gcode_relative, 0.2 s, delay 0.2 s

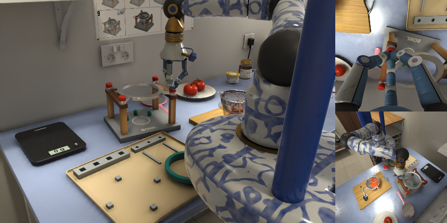R 515 -113 172, 1 0 -100, 50 87 1, 0, tips 0 -8 147, 7 2 147, -5 3 147. Base. Camera -231 557 526, 69 -60 -42, -65 -76 1

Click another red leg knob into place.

G91 G1 X-0.1 Y0.0 Z-1.0 A0.0 B0.0 C0.0 S13.8
M100 (thumb) 0.0 7.2 -4.9
M100 (index) -9.9 -4.8 -7.9
M100 (middle) 9.8 -5.7 -8.0
